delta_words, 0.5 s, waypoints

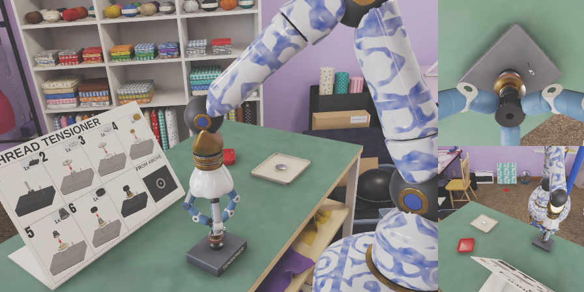R -40 483 640, 1 100 0, 94 -1 -35, 22, tips 0 -20 132, 16 9 132, -16 9 132. Base. Camera 565, -3 42 91, 100 7 0

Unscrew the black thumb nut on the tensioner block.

R cw 26 open 2t500498500i501500500m499500500 B500500500
